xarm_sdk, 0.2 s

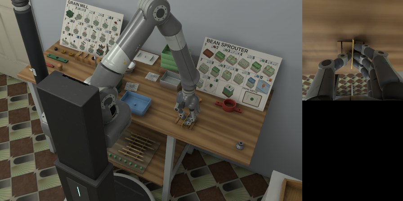R 425 -251 37, 0 -5 -100, 0 -100 5, 3, tips 0 -15 176, 30 12 178, 0 11 178, -30 11 178. Base. Camera -669 -621 1282, 63 33 -70, 48 -87 2
arm.set_servo_cartesian([424.9, -251.2, 36.9, 177.1, 0.0, -0.1])
arm.set_gripper_position(14)
arm.move_thumb(0.0, -14.6, 176.1)
arm.move_index(30.3, 12.0, 178.2)
arm.move_middle(0.0, 11.3, 178.4)
arm.move_ring(-30.3, 11.4, 178.2)
base.move(0.0, 0.0, 0.0)

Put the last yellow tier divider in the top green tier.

arm.set_servo_cartesian([424.9, -251.4, 36.5, 177.1, 0.0, -0.1])
arm.set_gripper_position(0)
arm.move_thumb(0.0, -11.4, 176.1)
arm.move_index(30.3, 8.9, 178.2)
arm.move_middle(0.0, 7.7, 178.3)
arm.move_ring(-30.3, 8.3, 178.2)
